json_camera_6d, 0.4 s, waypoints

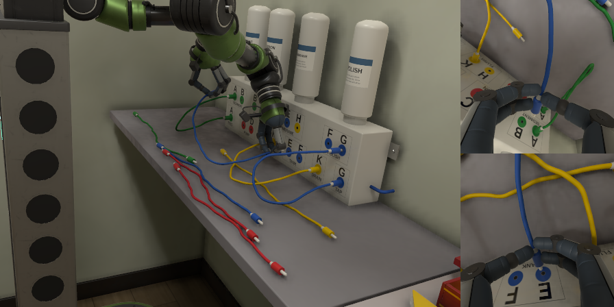R 110 2 1197, 3 92 38, -34 -35 87, 3, tips 0 -13 129, 12 3 131, -12 11 131. L -53 -168 1317, 16 89 43, -88 -7 46, 3, tips 0 13 128, 12 -4 131, -12 -11 130. Base. Camera 436, 9 -94 -34
{"right": {"position": [0.110, 0.002, 1.197], "rotation": [-0.939, 0.156, -0.307, -0.343, -0.353, 0.871], "gripper": 0.003, "thumb": [0.000, -0.013, 0.129], "index": [0.012, 0.003, 0.131], "middle": [-0.012, 0.011, 0.131]}, "left": {"position": [-0.053, -0.168, 1.317], "rotation": [-0.441, 0.457, -0.773, -0.883, -0.068, 0.464], "gripper": 0.003, "thumb": [0.000, 0.013, 0.128], "index": [0.012, -0.004, 0.131], "middle": [-0.012, -0.011, 0.130]}, "base": [0.000, 0.000, 0.000]}

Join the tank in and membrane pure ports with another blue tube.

{"right": {"position": [0.122, 0.004, 1.204], "rotation": [-0.939, 0.147, -0.311, -0.343, -0.352, 0.871], "gripper": 0.000, "thumb": [0.000, -0.007, 0.126], "index": [0.012, -0.002, 0.128], "middle": [-0.012, 0.007, 0.129]}, "left": {"position": [-0.053, -0.168, 1.317], "rotation": [-0.441, 0.457, -0.773, -0.883, -0.068, 0.464], "gripper": 0.000, "thumb": [0.000, 0.008, 0.126], "index": [0.012, 0.001, 0.128], "middle": [-0.012, -0.007, 0.128]}, "base": [0.000, 0.000, 0.000]}
